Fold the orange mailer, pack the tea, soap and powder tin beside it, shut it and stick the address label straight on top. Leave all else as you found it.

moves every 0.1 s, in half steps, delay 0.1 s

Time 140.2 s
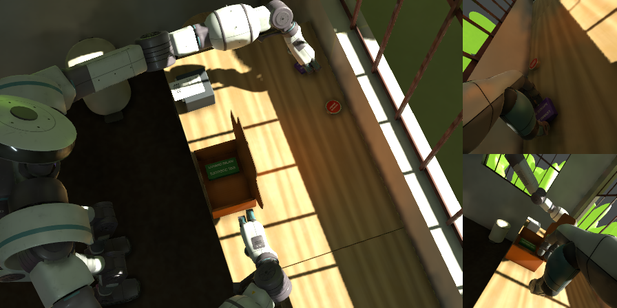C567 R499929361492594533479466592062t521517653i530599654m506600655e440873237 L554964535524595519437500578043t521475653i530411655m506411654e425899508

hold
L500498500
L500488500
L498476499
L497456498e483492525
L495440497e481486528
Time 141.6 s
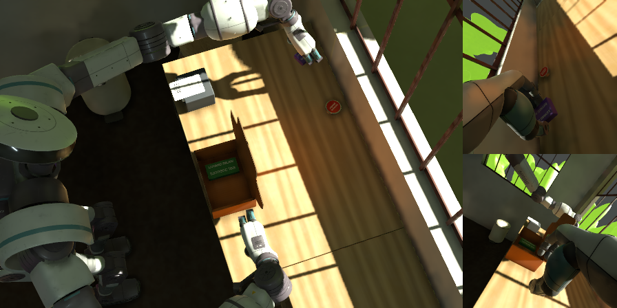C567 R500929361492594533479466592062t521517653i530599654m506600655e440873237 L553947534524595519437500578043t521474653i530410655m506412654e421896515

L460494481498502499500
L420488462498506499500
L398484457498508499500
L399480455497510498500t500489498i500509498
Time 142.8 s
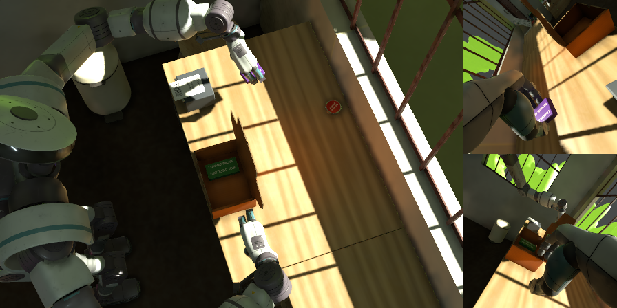C567 R499929361492594533479466592062t521517653i530599654m506600655e440873237 L501936509529595513450504587043t521474653i530411655m506412654e371907538

L402484454497508501500
L405484452497508501500
L410486445495510501500
L414490438496510500500e433464519
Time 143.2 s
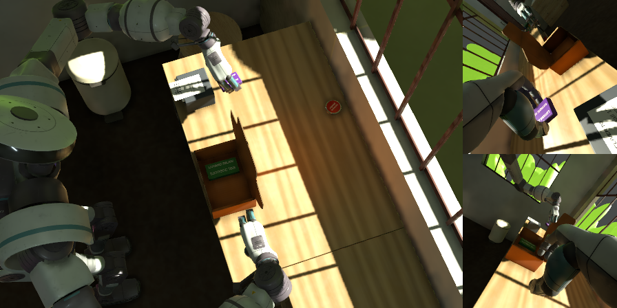C567 R499929361492594533479466592062t521517653i530599654m506600655e440873237 L481933498530595510456505590043t521474653i530411655m506412654e353902544

L420494430497510501500
L427498423497508501500
L446500415497508501500
L463500409497508501500
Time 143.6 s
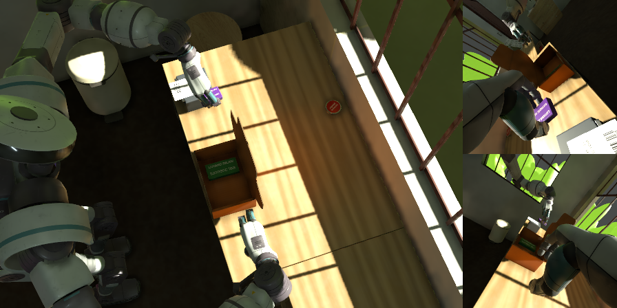C567 R499929361492594533479466592062t521517653i530599654m506600655e440873237 L465932482531595507461506592043t521474653i530411655m506412654e341896547

L489500403497506501500
L507502400497504501500
L523502398497504501500
L531500395498504499500
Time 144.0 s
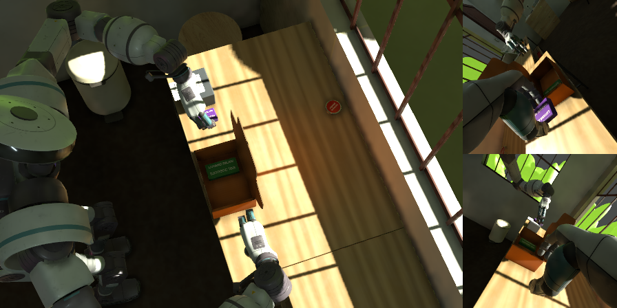C567 R499929361492594533479466592062t521517653i530599654m506600655e440873237 L463932462531595504465507593043t521474653i530411655m506412654e347903543

L534500395498504499500
L531500395498504499500
L531500395500504500500
L531498395
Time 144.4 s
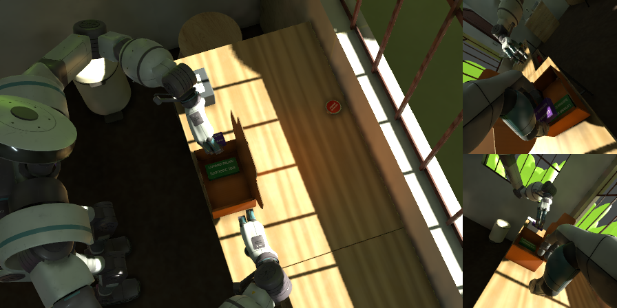C567 R500929361492594533479466592062t521517653i530599654m506600655e440873237 L470932440531595503467508594043t521474653i530411655m506412654e366917533

L534498395498504499500
L532502398
L530512409499502497500
L526524425499502497500
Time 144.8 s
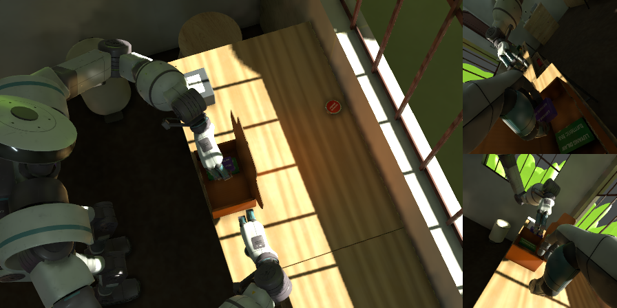C567 R500929361492594533479466592062t521517653i530599654m506600655e440873237 L477933418531595502469508595043t521474653i530411655m506412654e385926519

L518548453
L514570480
L512584500
L509586505
